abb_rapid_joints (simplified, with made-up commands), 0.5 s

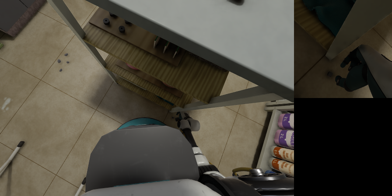R joints 4 11 71 19 -23 12, 268 -307 89, -22 22 -95, 92 -29 -28, 12, tips 15 28 124, 16 67 125, 6 44 73, -10 40 65, -21 39 59. Torso joints 9. Base. Head -5 50. Camera 295 -9 994, 16 -5 -98, -8 -100 4
MoveAbsJ [4.5,11.4,70.6,19.4,-23.0,12.0], v10, fine, tool0;
g_MoveTo 12.5;
Set_thumb [15.3,27.6,123.7];
Set_index [15.5,66.6,125.1];
Set_middle [6.1,43.6,73.5];
Set_ring [-9.7,39.9,65.5];
Set_little [-20.9,39.3,59.1];
Set_torso [9.2];
Set_base [0.0,0.0,0.0];
Set_head [-5.1,50.0];

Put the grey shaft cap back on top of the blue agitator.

MoveAbsJ [9.4,9.5,59.6,23.4,-17.4,5.5], v100, fine, tool0;
g_MoveTo 16.6;
Set_thumb [15.3,24.7,124.4];
Set_index [15.1,69.1,125.6];
Set_middle [6.0,43.7,74.4];
Set_ring [-9.8,40.0,66.3];
Set_little [-20.6,39.3,59.8];
Set_base [-0.1,0.0,0.0];
